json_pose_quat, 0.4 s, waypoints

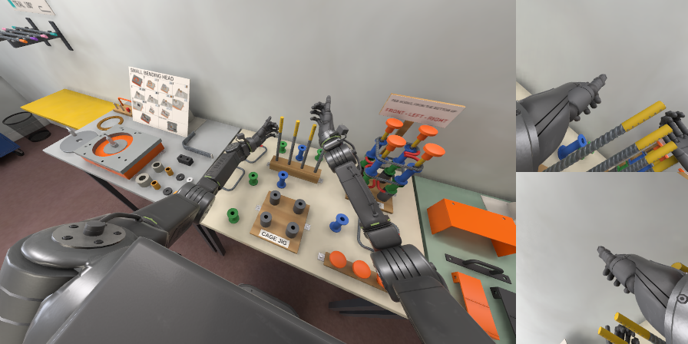R 676 86 329, 26 94 22, 96 -27 0, 0, tips 54 81 67, 19 68 89, 4 70 93, -11 66 89, -26 57 76. L 693 184 193, 27 -94 23, -96 -28 0, 0, tips 54 -81 67, 19 -68 88, 4 -71 94, -11 -66 89, -26 -58 77. Base. Camera 125 32 642, 58 25 -78, 40 -92 0
{"right": {"position": [0.676, 0.086, 0.329], "rotation": [0.470, -0.496, -0.377, -0.625], "gripper": 0.000, "thumb": [0.054, 0.081, 0.067], "index": [0.019, 0.068, 0.089], "middle": [0.004, 0.070, 0.093], "ring": [-0.011, 0.066, 0.089], "little": [-0.026, 0.057, 0.076]}, "left": {"position": [0.693, 0.184, 0.193], "rotation": [0.471, 0.497, -0.373, 0.626], "gripper": 0.000, "thumb": [0.054, -0.081, 0.067], "index": [0.019, -0.068, 0.088], "middle": [0.004, -0.071, 0.094], "ring": [-0.011, -0.066, 0.089], "little": [-0.026, -0.058, 0.077]}, "base": [0.000, 0.000, 0.000]}

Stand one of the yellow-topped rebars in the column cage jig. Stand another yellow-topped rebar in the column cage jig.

{"right": {"position": [0.674, 0.089, 0.261], "rotation": [0.472, -0.497, -0.378, -0.623], "thumb": [0.053, 0.082, 0.066], "index": [0.019, 0.068, 0.088]}, "left": {"position": [0.680, 0.130, 0.205], "rotation": [0.472, 0.496, -0.373, 0.626], "thumb": [0.054, -0.081, 0.066], "little": [-0.027, -0.058, 0.077]}}
